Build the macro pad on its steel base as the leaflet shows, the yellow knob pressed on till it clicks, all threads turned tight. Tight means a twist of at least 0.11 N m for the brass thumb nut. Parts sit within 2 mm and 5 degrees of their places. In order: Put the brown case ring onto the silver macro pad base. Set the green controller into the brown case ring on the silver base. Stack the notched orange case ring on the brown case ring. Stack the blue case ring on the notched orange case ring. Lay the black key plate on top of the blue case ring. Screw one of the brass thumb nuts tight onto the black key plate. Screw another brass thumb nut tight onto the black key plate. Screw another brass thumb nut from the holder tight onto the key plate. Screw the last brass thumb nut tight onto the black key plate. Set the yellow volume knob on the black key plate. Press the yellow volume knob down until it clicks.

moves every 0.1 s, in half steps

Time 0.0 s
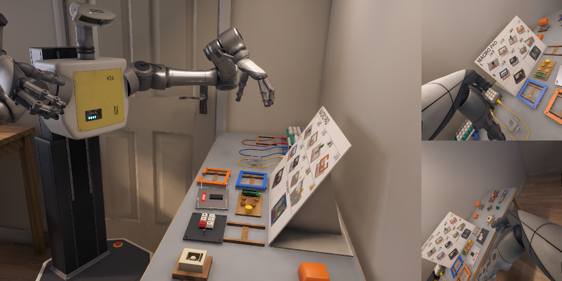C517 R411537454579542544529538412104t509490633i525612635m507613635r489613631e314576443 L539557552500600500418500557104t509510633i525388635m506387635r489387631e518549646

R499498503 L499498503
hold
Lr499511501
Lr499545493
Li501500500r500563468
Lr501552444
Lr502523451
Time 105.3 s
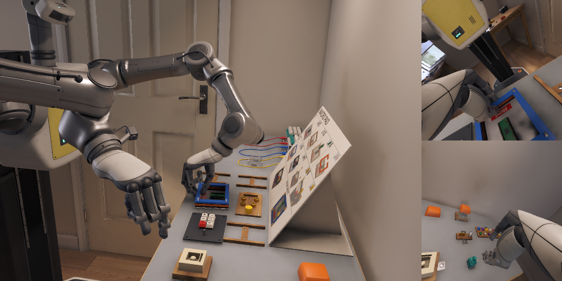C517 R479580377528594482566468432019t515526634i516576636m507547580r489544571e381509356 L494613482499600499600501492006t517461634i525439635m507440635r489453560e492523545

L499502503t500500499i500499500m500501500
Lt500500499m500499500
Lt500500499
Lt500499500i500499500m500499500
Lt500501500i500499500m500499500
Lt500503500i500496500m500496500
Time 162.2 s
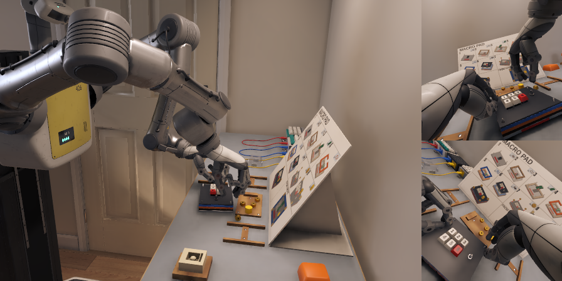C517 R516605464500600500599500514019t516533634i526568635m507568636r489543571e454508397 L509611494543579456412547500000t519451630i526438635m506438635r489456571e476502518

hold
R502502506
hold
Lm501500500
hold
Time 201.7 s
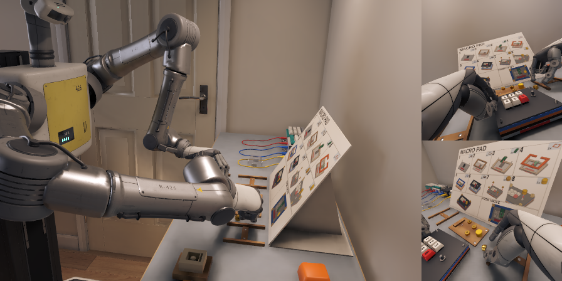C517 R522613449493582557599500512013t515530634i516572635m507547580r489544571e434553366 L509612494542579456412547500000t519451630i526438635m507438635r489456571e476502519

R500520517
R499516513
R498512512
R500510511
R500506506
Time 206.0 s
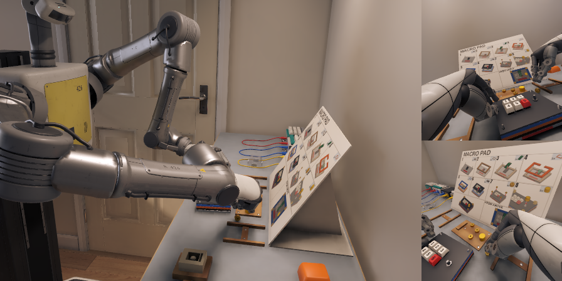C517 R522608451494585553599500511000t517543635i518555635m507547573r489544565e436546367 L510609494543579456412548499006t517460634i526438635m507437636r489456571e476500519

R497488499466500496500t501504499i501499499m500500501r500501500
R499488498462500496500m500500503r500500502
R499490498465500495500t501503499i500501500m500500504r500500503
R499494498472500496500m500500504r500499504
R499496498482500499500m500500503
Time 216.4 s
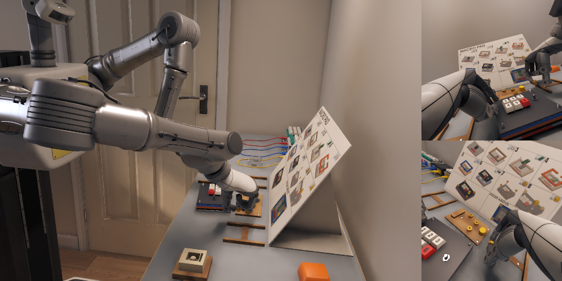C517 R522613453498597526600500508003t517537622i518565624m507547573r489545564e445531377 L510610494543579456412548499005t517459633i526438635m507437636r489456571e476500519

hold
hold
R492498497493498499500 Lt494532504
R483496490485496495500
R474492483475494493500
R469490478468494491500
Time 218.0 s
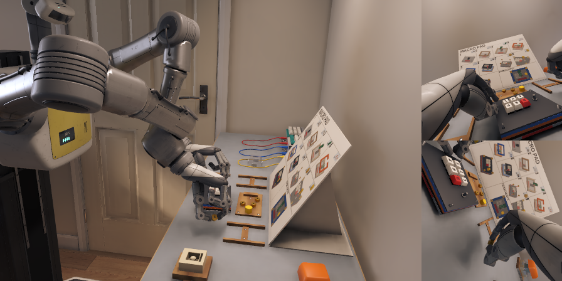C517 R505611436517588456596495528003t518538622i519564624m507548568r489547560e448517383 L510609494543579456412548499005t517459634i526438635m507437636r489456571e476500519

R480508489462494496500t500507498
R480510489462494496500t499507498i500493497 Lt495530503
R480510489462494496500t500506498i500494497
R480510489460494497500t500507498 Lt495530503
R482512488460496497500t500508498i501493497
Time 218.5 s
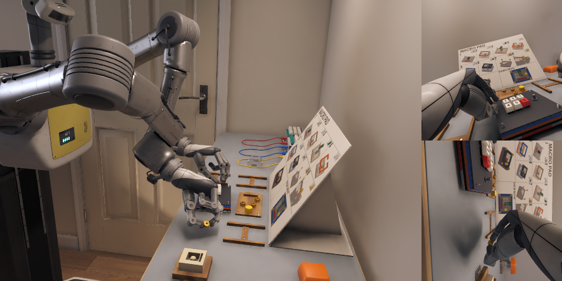C517 R501612432523571433594501533003t517537623i519564624m507548568r489547560e456518393 L510610494543579456412548499005t517458633i526438635m507437636r489456571e476500519

R483512490462496498500t500508498 Lt495529503
R484512492469496498500t500507497
R489510494476498499500t499506497i501494497
R491512495485500500500t499506498i501494498 Lt495530503
R495512498t499503499i500496499m500500501r500499501
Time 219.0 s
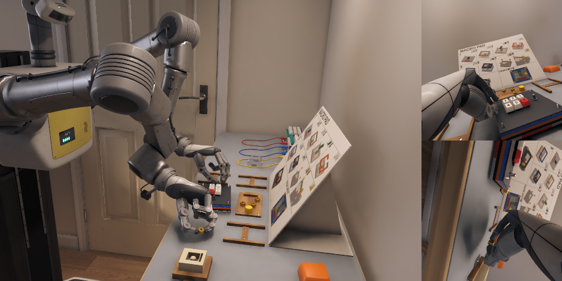C517 R498614428526549417593509535003t518537622i519564624m507548568r489547560e463522403 L510610494543579456412548499005t517459633i526438635m507437636r489456571e476500519

R496514500t499504499m500500503r500499503 Lt495530504
R497514499t499504499i501496498r500499503
R498516501t499504499m500499503r500499503
R498514501t499504499
R499508503t499504499m500500502
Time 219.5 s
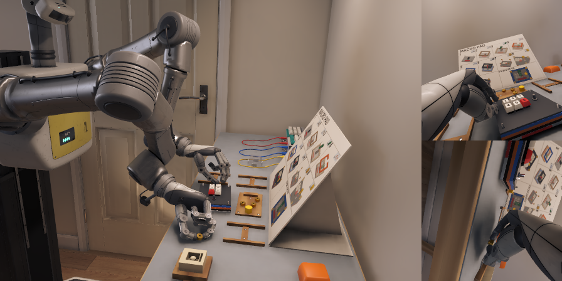C517 R497618428526549417593509534003t517537623i519565624m507547572r489545564e464525404 L510610494543579456412548499005t517459633i526438635m507437636r489456571e476500519

Rt499504499
Rt499504499
Rt499504499 Lt495530504
Rt499504498
R501500502t499504498
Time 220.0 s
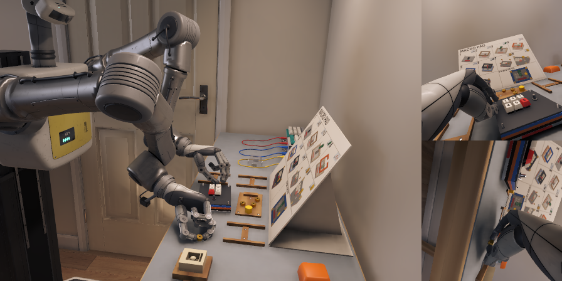C517 R497619428526549417593509534003t517537622i519565624m507548573r489545564e464525404 L510610494543579456412548499005t517459633i526438635m507437636r489456571e476500519

Rt499503499i500497499 Lt495531504
Rt500501500i500499500
Rt500500501i500501500
Rt500499500
Rt500499500i500501500
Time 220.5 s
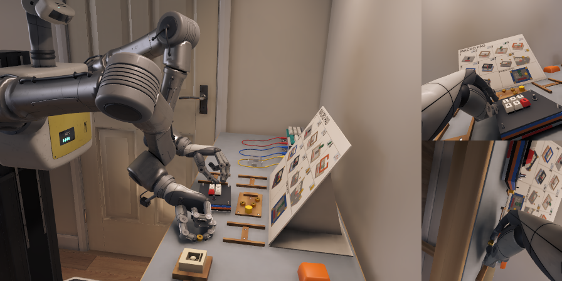C517 R497619428526549417593509534005t517535623i519565624m507548573r489545564e464525404 L510610494543579456412548499005t517459633i526438635m507437636r489456571e476500519

Rt500499500i500502500
Rt500498500i500503500
Ri500503500
hold
Rt499496499i499506500m500500501r500500501
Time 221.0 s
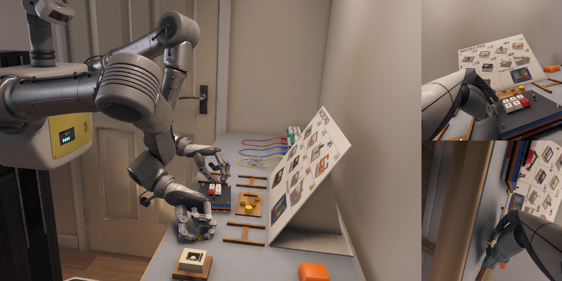C517 R497619428526549417593509534008t517533623i519568623m507548573r489545565e464525404 L510610494543579456412548499005t517459633i526438635m507437636r489456571e476500519

Ri499508500m500499504r500499504
Ri499508500m500499505r500499505
Rm500500505r500499504
Rr500500503 Lt495532503
Ri499500501
Rr500500501
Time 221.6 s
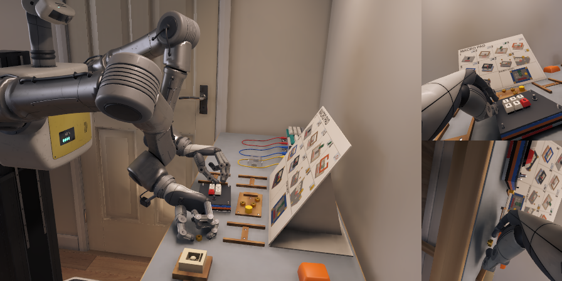C517 R497619428526549417593509534016t516530622i517576624m507547580r489544571e464525404 L510610494543579456412548499005t517459633i526438635m507437636r489456571e476500519

Ri500498500
R498496501t500498500i500499500
R498484501
R498470501i500499500
R498466501504500498500
R498470501511502500500
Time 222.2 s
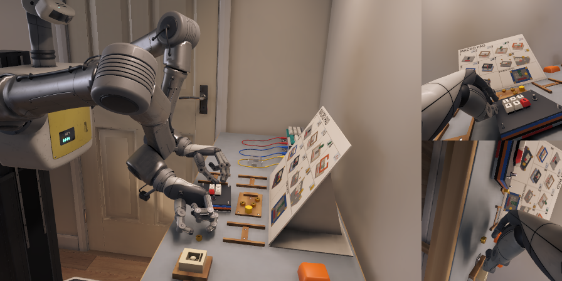C517 R497614428526550418593508535017t516528622i517574624m507547580r489544571e462521403 L510610494543579456412548499005t517459633i526438635m507437636r489456571e476500519

R497478499522506500500
R499484498530508499500 Lt495531504
R499488498534508499500
R498486496535508501500
R498486496537510500500 L496516502
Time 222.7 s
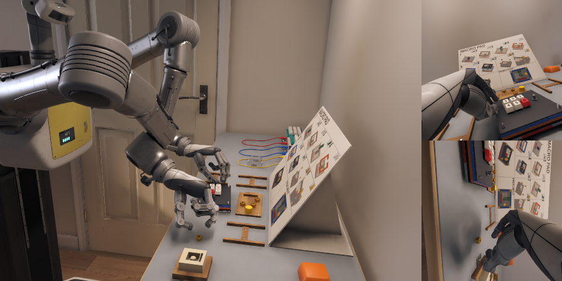C517 R496611428521570432596499529016t516528622i517574624m507547580r489544571e454517391 L510609494543579456412548499005t517459634i526438635m507437636r489456571e476500519

R498488496537512500500
R499488498538512502500
R499488498536512503500
R498488496536512503500
R498490496536512503500 Lt495532503
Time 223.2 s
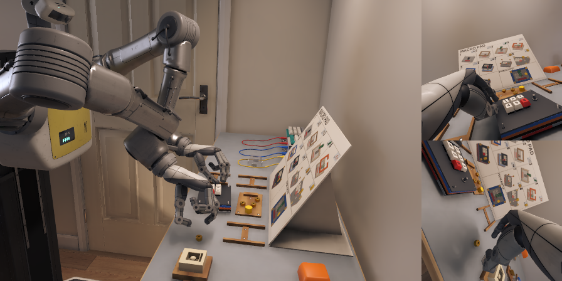C517 R496609428514589456598493517016t516528622i517574624m507547580r489544571e442515378 L510609494543579456412548499005t517459634i526438635m507437636r489456571e476500519

R498490496536512505500
R498490496535512507500
R498490496535514507500
R498490496533514508500
R498490496533514508500
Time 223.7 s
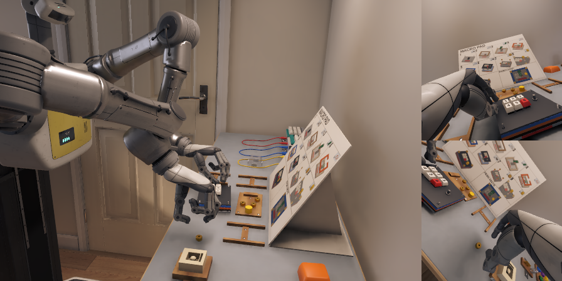C517 R495607427504599484600496504016t516528622i517574624m507547580r489544571e430516369 L510609494543579456412548499005t517459634i526438635m507437636r489456571e476500519

R499490498531512507500
R499492498524510505500
R499496498517508504500
R500498500 Lt495531503
hold
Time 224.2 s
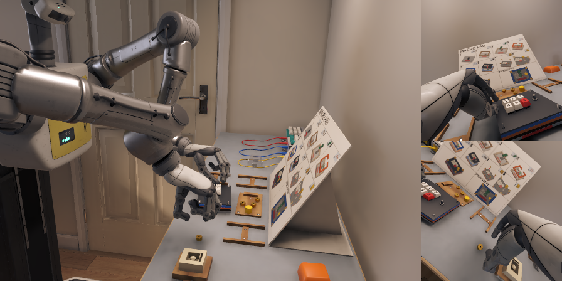C517 R495606427500600500600500496016t516528622i517574624m507547580r489544571e424517364 L510609494543579456412548499005t517459634i526438635m507437636r489456571e476500519

Lt495530503
hold
Lt495530503
Rt499497503i500505504m499500505
Rt497487510i501517511m499502523
Rt494473512i505529511m498524545
Rt494469507i505527506m500557547
Rt496476501i506518500m501559529
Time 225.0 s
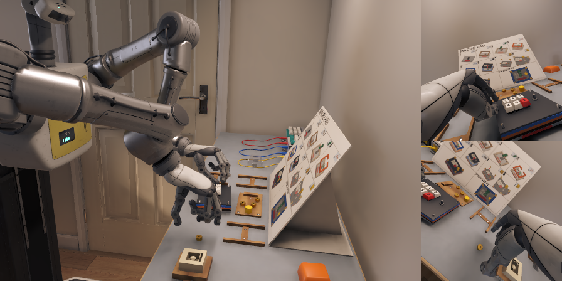C517 R495606427500600500600500497069t511502635i521604636m505572627r489544571e424517364 L510610494543579456412548499005t517459633i526438635m507437636r489456571e476500519

Ri505509498
Rt499495499i503504499m501516500
hold
Rt500503501i500495501m500498500 Lt495531503
Rt501507501i500491501m500493500
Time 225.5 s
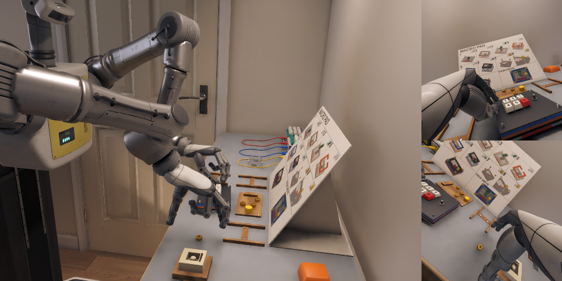C517 R495606427500600500600500497104t509491633i525611635m507612635r489544571e424517364 L510610494543579456412548499005t517459633i526438635m507437636r489456571e476500519

Rt502510501i500489501m500490500
Rt502510500i500490500m500489500
Rt501509500i500490500m500489500
Rt501509500i500490500m500489500
Rt502509500i500490500m500490500
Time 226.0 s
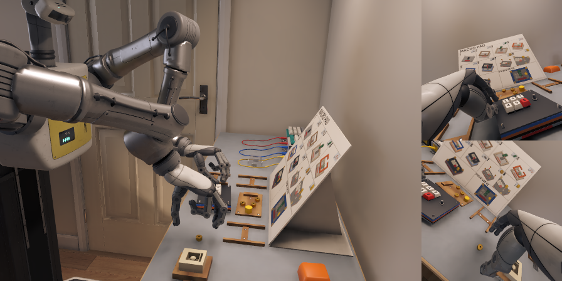C517 R495606427500600500600500497072t511506634i525593636m507594636r489544571e424517364 L510610494543579456412548499005t517459633i526438635m507437636r489456571e476500519

Rt501509500i500490500m500490500 Lt495531504
Rt501509500i500490500m500489500
Rt502509500i500490500m500489500
Rt502509500i500489500m500489500
Rt502510500i500489500m500489500
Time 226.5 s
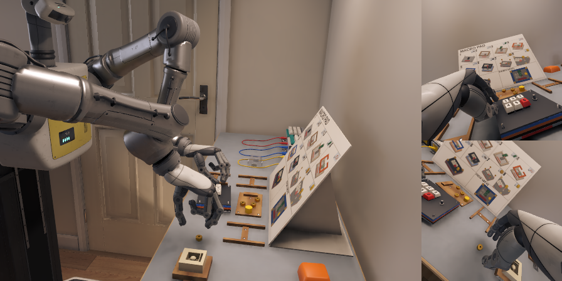C517 R495606427500600500600500497041t514520634i525577636m507577636r489544571e424517364 L510610494543579456412548499005t517459633i526438635m507437636r489456571e476500519

Rt502510500i500493500m500494500
Rt502510500i500495500m500495500
Rt500503499i500495499m500497499
Rt500500499i500498500m500498500 Lt495530504
Rt500502500
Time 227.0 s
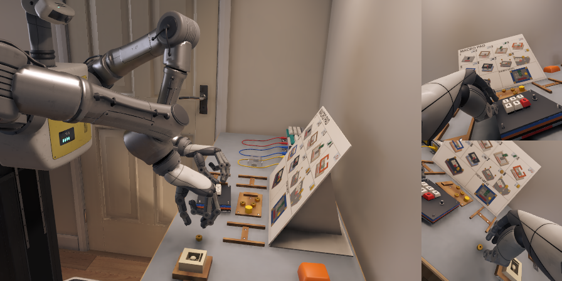C517 R495606427500600500600500497021t515530634i525567635m507568635r489544571e424517364 L510610494543579456412548499005t517459633i526438635m507437636r489456571e476500519

Rt500503500i500499500m500499500
Rt500499501i500501500m501500500
Rt500501501
Rt500501500i500501500
hold
Rm499500500
R499502503 Lt495531503
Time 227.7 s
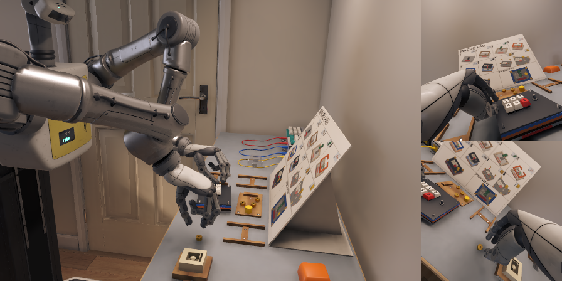C517 R495606427500600500600500497019t516533634i525568636m507568635r489544571e424517364 L510610494543579456412548499005t517459633i526438635m507437636r489456571e476500519

R502516506
R506530509501500502500
R506534510
R506528509 Lt495532504
R502524506
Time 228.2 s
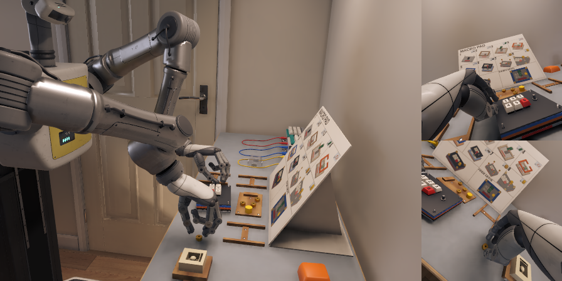C517 R496613429499600500600501496019t516533634i525568636m506568635r489544571e428521366 L510609494543579456412548499005t517459634i526438635m507437636r489456571e476500519

R502522504
R501522502
R501520502e510508504
R499512503
R499504503
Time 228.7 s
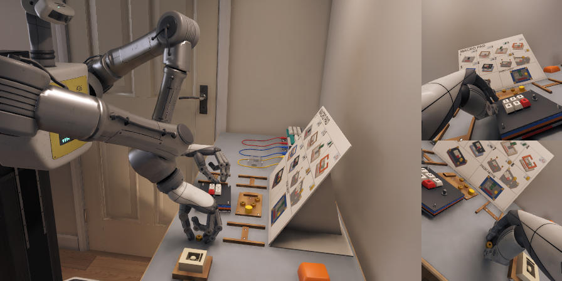C517 R496617429500600500600500497019t516533634i525568636m506568635r489544571e430523366 L510609494543579456412548499005t517459634i526438635m507437636r489456571e476500519

Lt494533502
Lt495532502
Rt500501500i500498500m500498500 Lt495531502
Rt501504500i500495500m500495500
Ri500494500m500495500
Rt501504501i500493500m500495500
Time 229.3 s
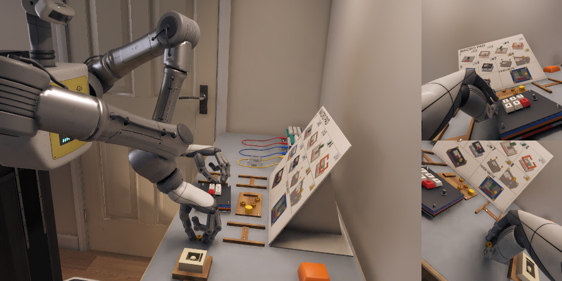C517 R496617429500600500600500496013t516536634i526566636m506564636r489544571e430523366 L510610494543579456412548499005t517459633i526438635m507437636r489456571e476500519

Rt501504500i500492499m500495500
Rt500502500i500491499m500494500
Rt500503499i499495498m500499499
Rt501508498i499494498m500499499r500500499 Lt495530504
Rt501513496i498493497m500497498r500500497
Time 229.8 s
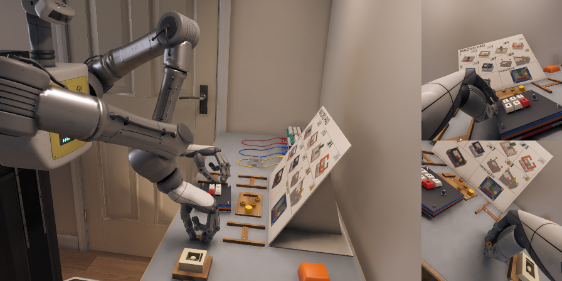C517 R497617429500600500600500496008t516537635i526563637m507561635r489544571e430523366 L510610494543579456412548499005t517459633i526438635m507437636r489456571e476500519

Rt501513496i498491497m500495498
Rt501512496m500495497r500500497
Rt501511497r500500497 Lt495531504
Rt501511497r500500497 Lt495530504
Rt501511497r500500497
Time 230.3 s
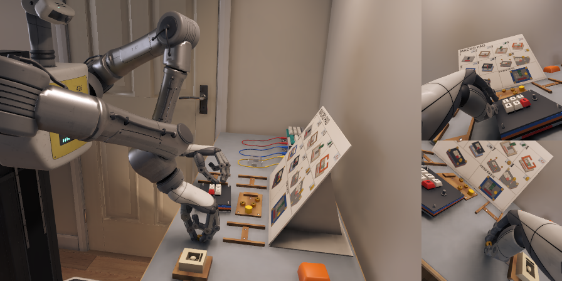C517 R496617429500600500600500496006t517539634i526563637m507560635r489544566e430523366 L510610494543579456412548499005t517459633i526438635m507437636r489456571e476500519

Rt501512496m500497499r500501497
R497502503t501512496r500501497 Lt495529504
R497492503t501511496r500501497
R497480503t501511496m500496498r500501498
R502464506500498500500t501511497i498490497 Lt495529504
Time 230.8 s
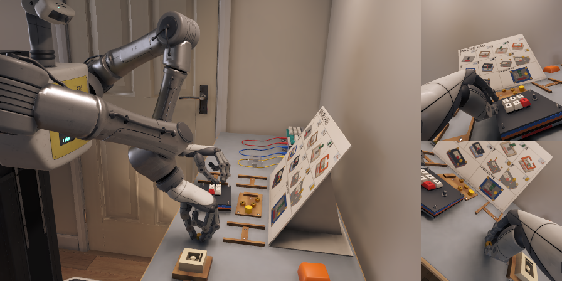C517 R496615429500600500600500496006t517539634i526563636m507560635r489545561e429522366 L510610494543579456412548499005t517459633i526438635m507437636r489456571e476500519

R505454511500496500500t501511497r499502499
R515446533500492500500t501512497
R529444555500490500500t501512496i498492497
R542454576500488500500t501512496
R546470587500488500500e566486555
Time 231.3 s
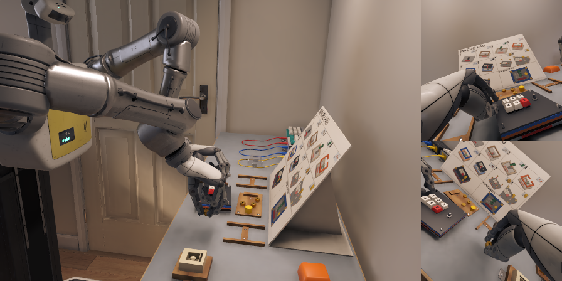C517 R501603439500600500600500503006t517539634i527562636m507560635r488547560e433516371 L510610494543579456412548499005t517458633i526438635m507437636r489456571e476500519

R548484593500488500500 Lt495530504
R548494591500490500500
R544500588500490500500
R541506580500490500500
R529516555 Lt495531503
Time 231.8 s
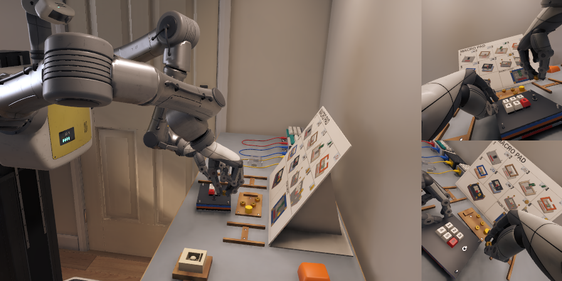C517 R513601461499600500599501513006t517539634i527562636m507560635r488547560e451517387 L509609494543579456412548499004t517458634i526438635m507437636r489456571e475500519

R513526527502496499500
R503520507
Lt495532502
hold
Lt495531502
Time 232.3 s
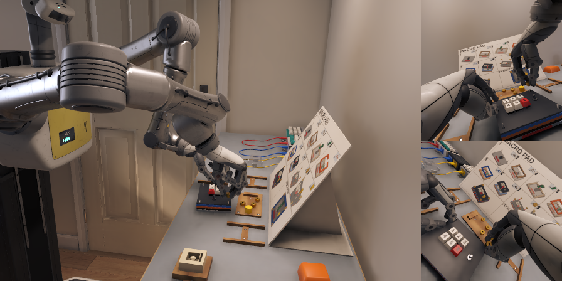C517 R515605464499600500599501515006t517539634i527562636m507560635r488547560e453519389 L510610494543579456412548499005t517459633i526438635m507437636r489456571e476500519

hold
L496522502
L494528502t495530504e509528490
L496532502e506532483
L499536503e504534479
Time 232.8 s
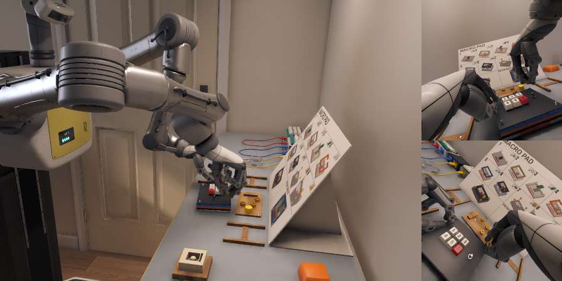C517 R515605464500600500599500515006t517539634i527562636m507560635r488547560e453520389 L509611494543579456412548499001t518455631i526438635m507437636r489456571e475502518

L501534502t494535505
hold
Lt493539506
Lt493541507
hold
